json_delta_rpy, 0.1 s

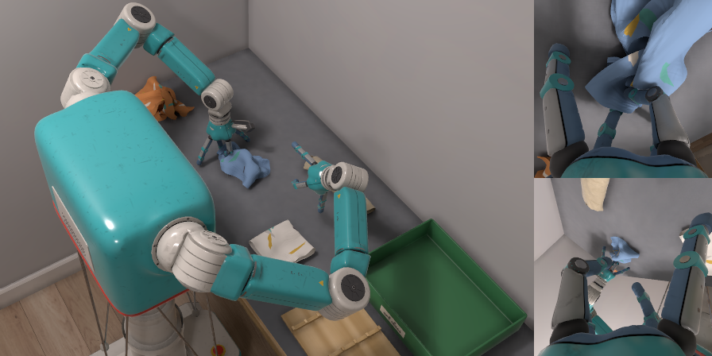R 470 -52 154, 0 73 -68, -100 0 0, 44, tips 0 -29 123, 95 0 110, 0 28 123, -92 0 112. L 399 255 15, 1 -9 -100, 0 -100 9, 0, tips 0 11 121, 85 0 117, 0 1 123, -83 0 119. Base. Camera -270 -937 1484, 37 53 -76, 83 -55 2

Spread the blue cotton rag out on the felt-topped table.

{"left": {"position": {"x": 0.3, "y": -0.1, "z": 8.7}, "rotation": {"roll": 0.3, "pitch": 0.0, "yaw": 0.0}, "index": {"index_x": -1.7, "index_y": 0.0, "index_z": 0.6}, "ring": {"ring_x": 1.8, "ring_y": 0.0, "ring_z": 1.5}}}
